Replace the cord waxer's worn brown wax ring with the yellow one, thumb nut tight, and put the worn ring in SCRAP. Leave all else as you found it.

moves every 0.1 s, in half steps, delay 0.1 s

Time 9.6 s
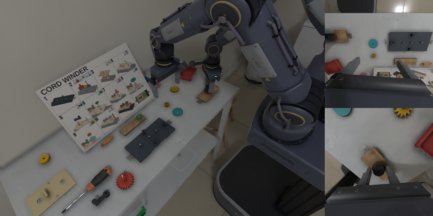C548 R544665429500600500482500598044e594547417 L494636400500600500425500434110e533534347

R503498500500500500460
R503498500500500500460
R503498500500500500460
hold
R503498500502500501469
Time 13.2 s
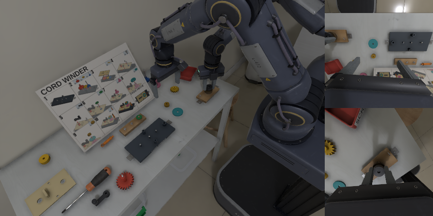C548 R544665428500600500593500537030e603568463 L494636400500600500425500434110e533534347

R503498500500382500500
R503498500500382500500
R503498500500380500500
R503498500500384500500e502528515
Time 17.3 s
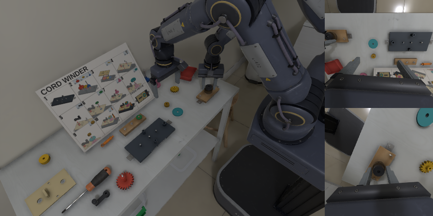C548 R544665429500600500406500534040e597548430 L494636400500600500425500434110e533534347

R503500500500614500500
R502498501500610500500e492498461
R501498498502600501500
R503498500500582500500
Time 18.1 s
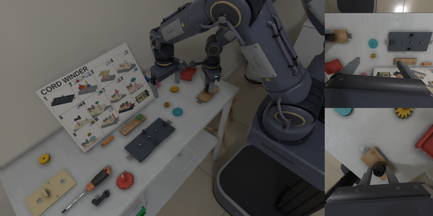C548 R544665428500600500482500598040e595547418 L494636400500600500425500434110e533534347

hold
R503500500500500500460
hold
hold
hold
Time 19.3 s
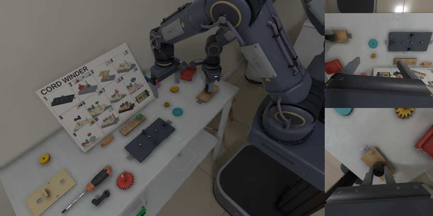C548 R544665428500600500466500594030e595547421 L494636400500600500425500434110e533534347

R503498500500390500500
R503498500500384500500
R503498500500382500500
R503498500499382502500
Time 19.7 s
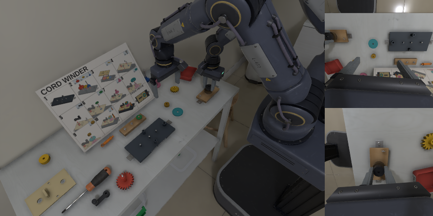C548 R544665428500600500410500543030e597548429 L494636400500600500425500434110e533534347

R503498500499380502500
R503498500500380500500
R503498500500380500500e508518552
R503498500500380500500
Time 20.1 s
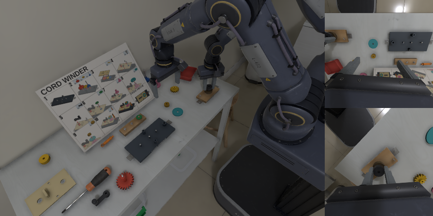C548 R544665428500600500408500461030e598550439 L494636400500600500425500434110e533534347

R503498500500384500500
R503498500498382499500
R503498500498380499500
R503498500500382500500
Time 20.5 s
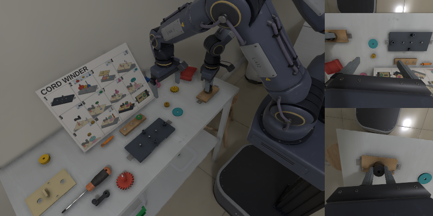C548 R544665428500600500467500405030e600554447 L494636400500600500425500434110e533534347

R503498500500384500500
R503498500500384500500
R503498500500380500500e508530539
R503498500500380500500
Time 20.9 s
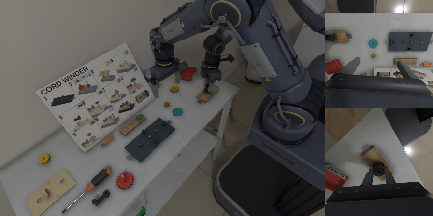C548 R544665428500600500547500412030e602559454 L494636400500600500425500434110e533534347

R503498500500380500500
R503498500500384500500
R503498500500384500500
R503498500500382500500
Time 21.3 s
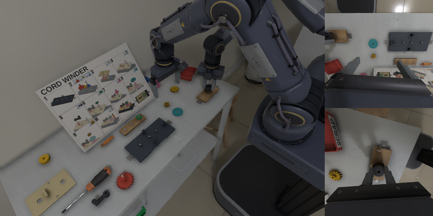C548 R544665428500600500597500475030e603564459 L494636400500600500425500434110e533534347

R503498500500380500500e505530525
R503498500500380500500
R503498500500382500500
R503498500500384500500
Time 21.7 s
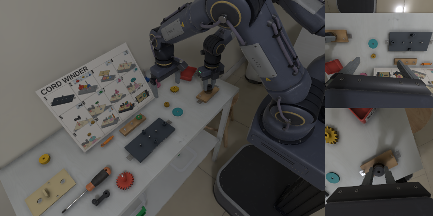C548 R544664428500600500582500557030e604569464 L494636400500600500425500434110e533534347

R503498500500384500500e504530520
R503498500500380500500
R503498500500382500500
R503498500500396500500
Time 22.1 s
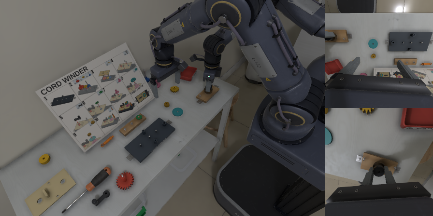C548 R544664428500600500515500599030e605574467 L494636400500600500425500434110e533534347

R503498500500418500510
R503498500500452500500
R503498500500482500500
hold
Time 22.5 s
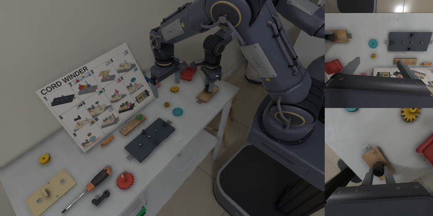C548 R544664428500600500467500594030e605576468 L494636400500600500425500434110e533534347

hold
hold
hold
hold
R503498500500538500500e498500499
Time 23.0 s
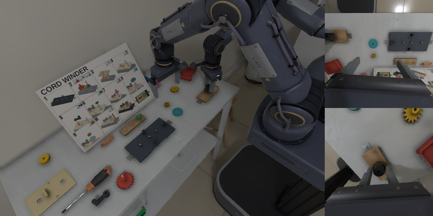C548 R544664428500600500467500594040e605576468 L494636400500600500425500434110e533534347

R503498500500576500500
R502498501500602500500
R502498501502612501500e495482488
R503498500500616500500
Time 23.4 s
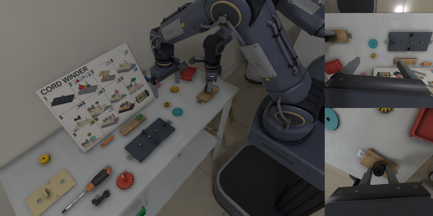C548 R544664429500600500530500595040e604573466 L494636400500600500425500434110e533534347

R503500497500616500500
R501498498500618500500
R503498500500616500500
R503498500500618500500e496480483
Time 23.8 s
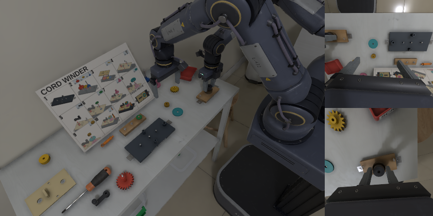C548 R544664428500600500590500543040e603567463 L494636400500600500425500434110e533534347

R503498500500616500500
R503498500500616500500
R502498501500616500500
R503498500500616500500e494480476
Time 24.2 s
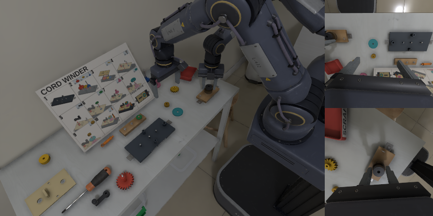C548 R544664429500600500593500463040e603563458 L494636400500600500425500434110e533534347

R503498500500618500500
R503498500501616498500
R501498498500618500500
R501500498500616500500
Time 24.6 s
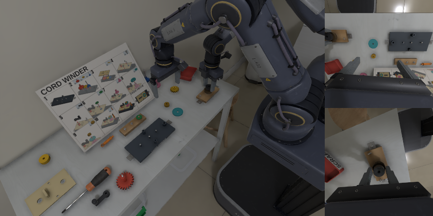C548 R544664428500600500536500407040e601558452 L494636400500600500425500434110e533534347

R503498500500616500500e492480472
R502498501500616500500
R504498501500618500500
R503500500500616500500
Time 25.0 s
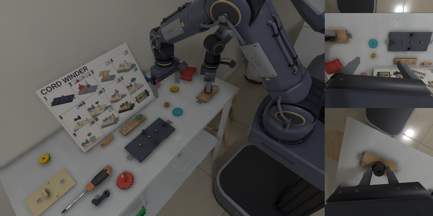C548 R544664429500600500455500411040e600553445 L494636400500600500425500434110e532534347

R503498500500616500500
R500498500500618500500e493486462
R501498498502618501500
R503498500500618500500
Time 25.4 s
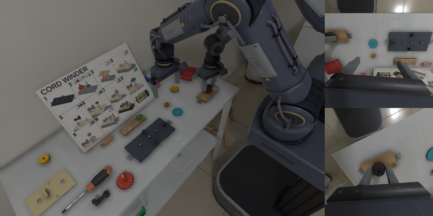C548 R544664429500600500404500472040e598550437 L494637400500600500425500434110e533534347

R503498500500616500500
R503498500500618500500
R503500500500618500500e491494458
R503498500500618500500
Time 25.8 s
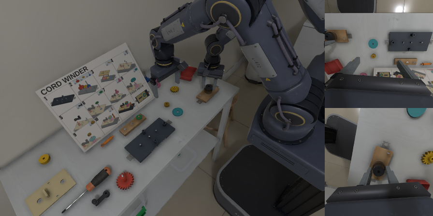C548 R544664428500600500415500552040e597547428 L494636400500600500425500434110e533534347

R503498500500612500500
R501498498502598501500
R503500500502580501500
R503500500500552500500
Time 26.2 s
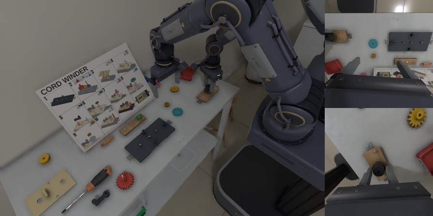C548 R544664429500600500468500595040e595547419 L494636400500600500425500434110e533534347

R503498500500530500500
hold
R503498500500502500500
hold
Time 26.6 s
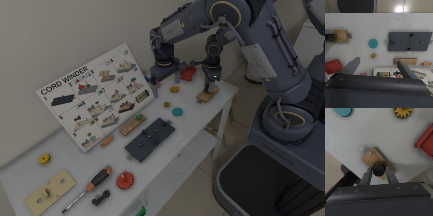C548 R544664429500600500482500598040e595547417 L494636400500600500425500434110e533534347

R503498500500500500460
hold
hold
hold
hold
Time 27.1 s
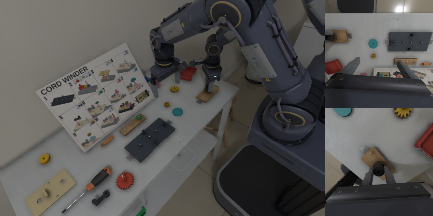C548 R544664428500600500482500598031e595547417 L494636400500600500425500434110e533534347

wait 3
R502500501500462500500
R502500501500424500500
R503500500500400500500
R503500500500388500500
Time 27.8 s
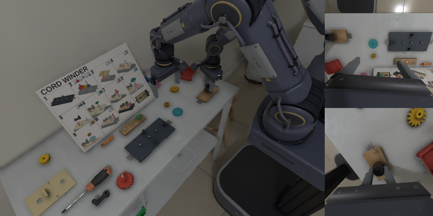C548 R544664428500600500443500582031e596547422 L494636400500600500425500434110e533534347

R503500500500382500500
R503500500500382500500
R503500500500380500500
R503500500500380500500
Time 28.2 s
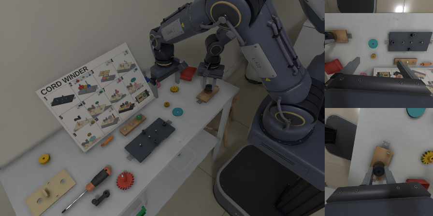C548 R544664428500600500401500512031e597548431 L494636400500600500425500434110e533534347

R503500500500382500500e507516553
R503500500500384500500
R503500500500384500500
R503500500500384500500
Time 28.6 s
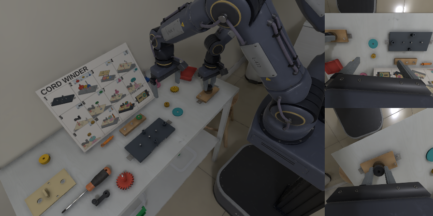C548 R544664428500600500424500435031e599551441 L494636400500600500425500434110e532534347

R503500500500380500500
R503500500500382500500
R503500500500384500500
R503500500500382500500
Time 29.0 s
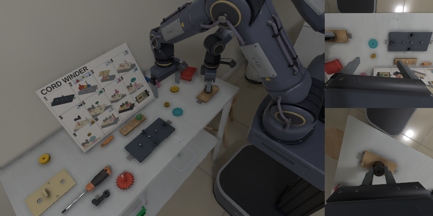C548 R544664428500600500497500400031e601554448 L494636400500600500425500434110e532534347

R503500500500380500500e507530541
R503500500500382500500
R503500500500382500500
R503500500500382500500
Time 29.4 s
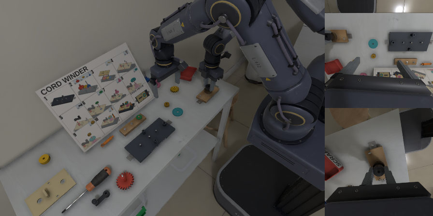C548 R544664428500600500573500431031e602560456 L494636400500600500425500434110e533534347

R503500500500382500500
R503500500500382500500
R503500500500382500500e505532528
R503500500500380500500
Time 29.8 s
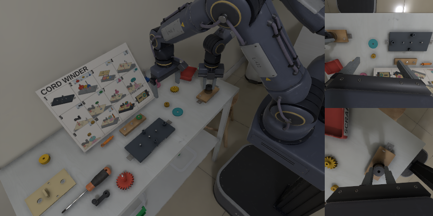C548 R544664428500600500600500507031e603565461 L494636400500600500425500434110e533534347

R503500500500380500500
R503500500500382500500
R503500500500382500500
R503500500500382500500e504530520
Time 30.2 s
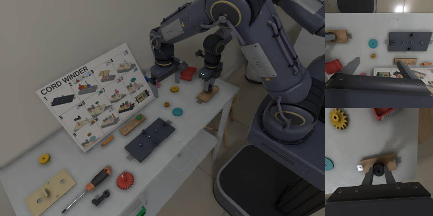C548 R544664428500600500561500579031e604570465 L494636400500600500425500434110e533534347

R503500500500384500500
R503500500500384500500
R503500500500398500500
R503500500500420500510
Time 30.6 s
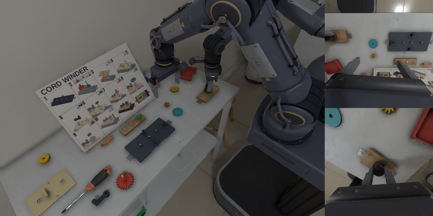C548 R544664428500600500488500599031e605574467 L494636400500600500425500434110e533534347

R503500500500450500500
hold
hold
hold
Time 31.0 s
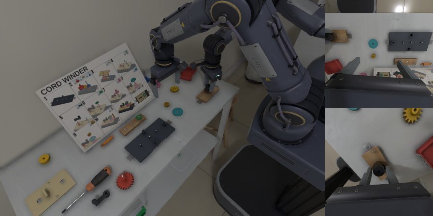C548 R544664429500600500466500594041e605575468 L494636400500600500425500434110e533534347

hold
R503498500500538500500e500500500
R502498501500576500500
R502498501500602500500
R501498498502612501500e498478487
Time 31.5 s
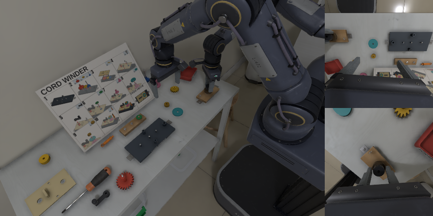C548 R544664429500600500499500600041e604574467 L494636400500600500425500434110e533534347

R501498498502618501500
R501498498500618500500
R502498501500618500500
R503498500500616500500e498478485
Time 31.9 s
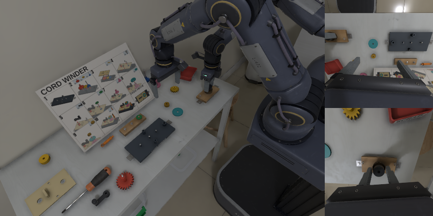C548 R544664429500600500573500568041e604568463 L494636400500600500425500434110e533534347

R503498500500616500500
R503498500500614500500
R503498500502618501500e496478480
R503498500502616501500
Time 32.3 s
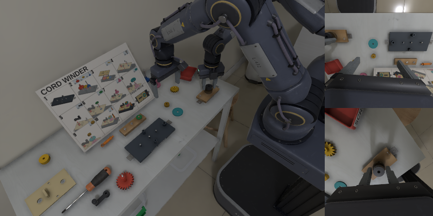C548 R544664429500600500600500494041e603564459 L494636400500600500425500434110e533534347

R503500500500620500500
R503498500500616500500
R503498500500618500500
R503498500500616500500
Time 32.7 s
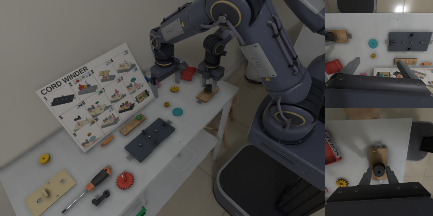C548 R544664429500600500562500422041e602558454 L494636400500600500425500434110e533534347

R503498500500616500500
R501498498500618500500e494482471
R503498500500618500500
R503500500500618500500
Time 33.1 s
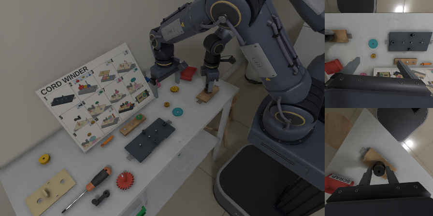C548 R544664428500600500484500401041e600554447 L494636400500600500425500434110e533534347

R503498500502614501500
R503498500500616500500
R503498500500618500500
R502498501500618500500e492488464
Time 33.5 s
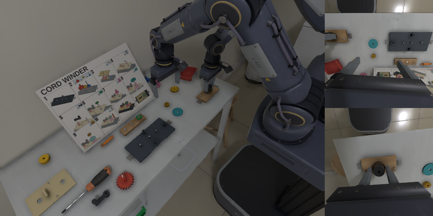C548 R544664429500600500417500444041e599550438 L494636400500600500425500434110e533534347

R501498498502616501500
R503498500502614501500
R503500500500616500500
R503500500500616500500
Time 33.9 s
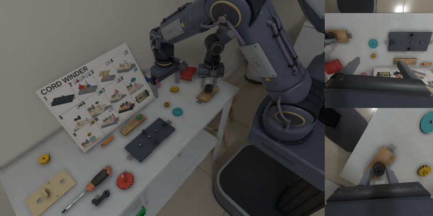C548 R544664429500600500403500523041e597547429 L494636400500600500425500434110e533534347

R503498500500616500500
R501498498502614501500e493496459
R503498500502600501500
R503498500500580500500
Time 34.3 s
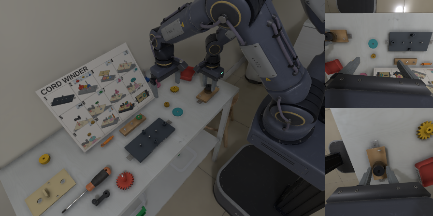C548 R544664428500600500449500586041e596546421 L494636400500600500425500434110e533534347

R503498500500554500500
R503500500500528500500
R503500500500510500500
hold
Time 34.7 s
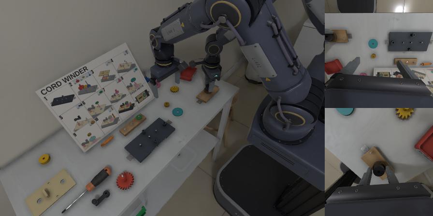C548 R544664428500600500481500598041e595547418 L494636400500600500425500434110e533534347

hold
R502498501500500503460
hold
R503498500500500500500
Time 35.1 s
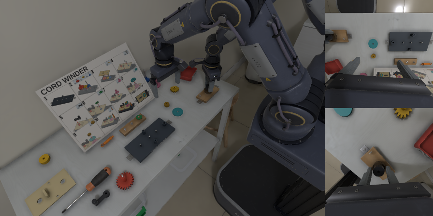C548 R544664429499600500481500598041e595546418 L494636400500600500425500434110e533534347

hold
hold
hold
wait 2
R503498500500464500500
